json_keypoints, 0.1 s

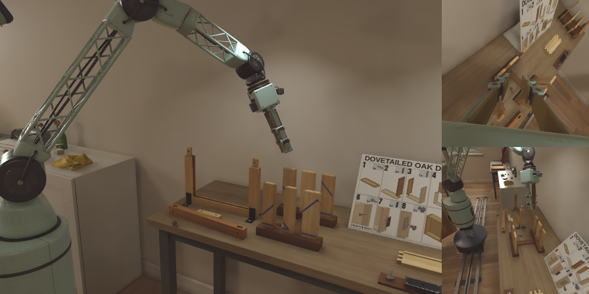R 732 -594 307, 4 -45 -89, -79 -56 25, 36. Base. Camera -594 -1089 673, 83 49 -26, 51 -86 0
{"arm": {"points": [726.3, -539.7, 414.3, 753.8, -577.8, 300.3, 709.4, -609.6, 314.2]}, "base": [0.0, 0.0, 0.000]}

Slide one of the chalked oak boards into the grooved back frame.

{"arm": {"points": [750.2, -583.7, 389.6, 779.7, -630.6, 279.5, 726.6, -647.9, 287.0]}, "base": [0.0, 0.1, 0.000]}
